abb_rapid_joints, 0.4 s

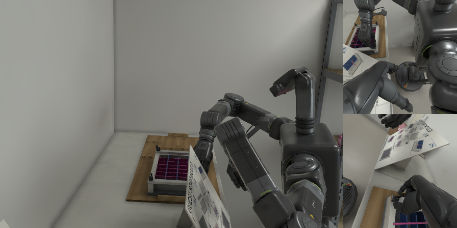R joints 112 33 -94 117 103 -51 0, 378 20 95, 0 0 -100, 12 99 0, 10, tips 15 29 124, 15 65 126, 7 44 74, -10 40 66, -21 39 59. L joints 77 84 -31 131 147 -102 11, 178 263 200, -58 5 -81, -34 89 30, 96, tips 15 12 123, 21 -106 124, 4 -106 125, -13 -107 122, -28 -104 102. Torso joints 210. Base. Camera 201 1240 659, 24 -94 -25, -97 -26 4
T_ROB_R: MoveAbsJ [111.6,32.9,-93.7,116.6,102.5,-51.3,0.3], vmax, fine, tool0;
T_ROB_R: g_MoveTo 10.5;
T_ROB_R: Set_thumb [15.3,29.0,124.3];
T_ROB_R: Set_index [14.9,65.0,125.6];
T_ROB_R: Set_middle [6.5,43.9,73.9];
T_ROB_R: Set_ring [-9.7,40.4,65.7];
T_ROB_R: Set_little [-21.2,39.1,59.2];
T_ROB_L: MoveAbsJ [76.8,83.5,-30.8,130.8,146.9,-101.7,10.6], vmax, fine, tool0;
T_ROB_L: g_MoveTo 96.0;
T_ROB_L: Set_thumb [15.1,12.0,123.1];
T_ROB_L: Set_index [21.1,-105.7,124.2];
T_ROB_L: Set_middle [4.0,-106.2,125.3];
T_ROB_L: Set_ring [-12.5,-106.9,121.5];
T_ROB_L: Set_little [-28.1,-104.4,102.2];
Set_torso [210.5];
Set_base [0.0,0.0,0.0];

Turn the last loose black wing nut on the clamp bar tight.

T_ROB_R: MoveAbsJ [120.5,29.6,-100.2,126.5,76.7,-55.4,57.1], vmax, fine, tool0;
T_ROB_R: g_MoveTo 9.9;
T_ROB_R: Set_thumb [19.2,29.6,124.1];
T_ROB_R: Set_index [15.0,65.5,125.5];
T_ROB_R: Set_middle [6.4,43.9,73.5];
T_ROB_R: Set_ring [-9.7,40.4,65.2];
T_ROB_R: Set_little [-21.0,39.1,59.3];
T_ROB_L: MoveAbsJ [76.7,83.7,-30.9,130.8,146.8,-101.6,10.3], vmax, fine, tool0;
Set_base [-0.1,-0.1,0.0];
